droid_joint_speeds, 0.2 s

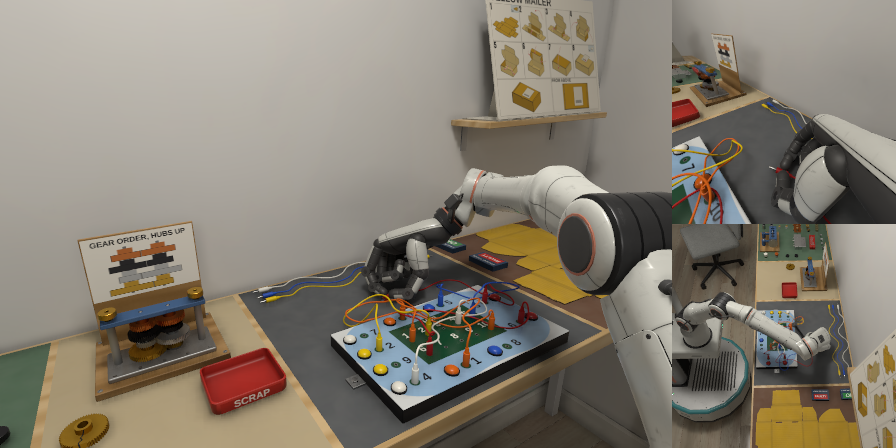R joints 28 41 61 18 97 -84, 705 -126 3, -23 44 -87, 89 46 0, 0, tips 25 52 154, 27 76 157, 9 64 89, -14 59 80, -31 59 73. Torso joints 296. Base. Camera 90 313 419, 84 -44 -31, -48 -88 -3

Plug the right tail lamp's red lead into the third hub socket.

[-0.06, -0.68, 0.71, 0.14, -0.86, 0.36, 1.00, 0.000, 0.000, 0.000, 0.000, 0.000, 0.000, 0.000, 0.000, 0.000, 0.000, 0.000, 0.000, 0.000, 0.000, 0.000, 0.000, 0.000, 0.000, 0.00]
